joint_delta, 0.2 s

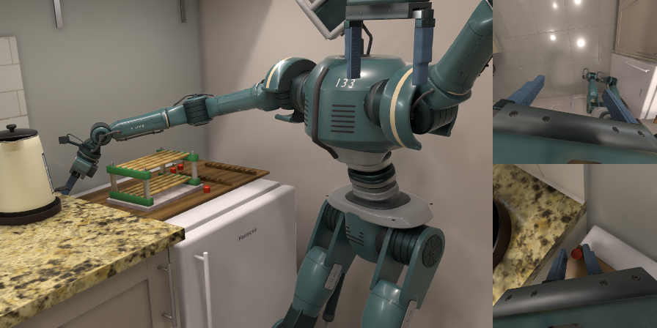R joints 63 60 -65 44 -104 45 6, 595 -646 52, 54 -23 -81, -39 -92 0, 30. L joints -8 139 20 77 137 -105 6, 389 412 454, 0 0 -100, 0 -100 0, 110. Torso joints 413. Base. Camera 961 920 535, -53 -81 -27, -83 56 -4

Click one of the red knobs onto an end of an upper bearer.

R485488501481507481490500 B500500500
